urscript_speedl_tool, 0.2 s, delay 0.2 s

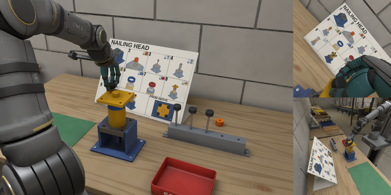R -115 385 805, 0 100 -1, 39 1 92, 21, tips 14 23 104, 20 56 105, 6 57 105. Base. Camera 605, 0 47 88, 100 0 0

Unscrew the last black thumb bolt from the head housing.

speedl(in_tool([0.001, 0.006, -0.003, -0.04, 0.00, -1.91]), a=5)
rq_move(236)
set_thumb([-0.007, 0.004, -0.002])
set_index([0.000, 0.000, 0.000])
set_middle([0.000, 0.000, 0.000])
set_base([0.000, 0.000, 0.00])
